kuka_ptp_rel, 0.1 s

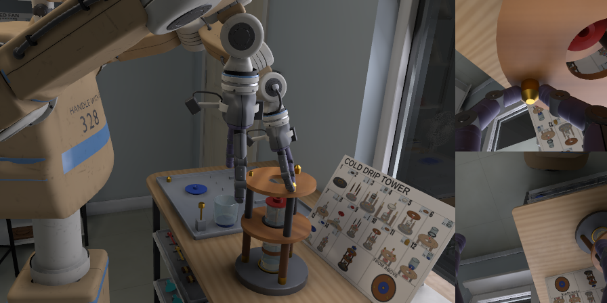R joints 125 22 -103 104 -83 31 80, 366 -185 410, 0 0 -100, 0 100 0, 126, tips 0 -74 146, 0 74 147. L joints 110 -7 -125 63 -52 19 59, 533 41 296, 29 -12 -95, 33 94 -2, 13, tips 0 14 145, 0 -15 146. Torso joints 663. Base. Camera 274 -857 687, 11 94 -33, 99 -10 5

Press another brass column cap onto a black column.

L: PTP_REL {A1 -0.10, A2 0.01, A3 -0.01, A4 0.03, A5 0.04, A6 -0.11, A7 0.02}
L: GRIP(0.0)
L: SET_thumb({thumb_x 0.0, thumb_y 13.0, thumb_z 6.0})
L: SET_index({index_x 0.0, index_y -19.0, index_z 9.0})
